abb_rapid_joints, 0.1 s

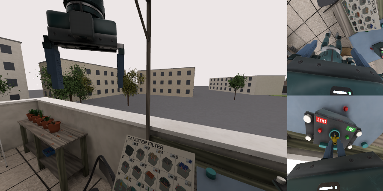R joints 78 114 -74 69 -83 88 151, 182 -750 254, 17 -5 -98, 26 97 0, 13. L joints 165 -3 -134 56 -10 111 -138, 351 21 607, 0 0 -100, 0 -100 0, 110. Torso joints 480. Base. Camera 118 -27 608, 95 -29 -14, -29 -96 0
T_ROB_R: MoveAbsJ [78.4,113.9,-73.8,69.3,-82.8,88.0,151.4], vmax, fine, tool0;
T_ROB_R: g_MoveTo 13.1;
T_ROB_L: MoveAbsJ [164.7,-2.8,-134.3,56.0,-9.6,110.8,-138.4], vmax, fine, tool0;
T_ROB_L: g_MoveTo 110.0;
Set_torso [479.8];
Set_base [0.0,0.0,0.0];

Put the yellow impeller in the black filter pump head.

T_ROB_R: MoveAbsJ [78.5,114.0,-74.4,69.5,-82.7,87.5,151.3], vmax, fine, tool0;
T_ROB_R: g_MoveTo 9.5;
Set_base [-0.1,-0.1,0.0];
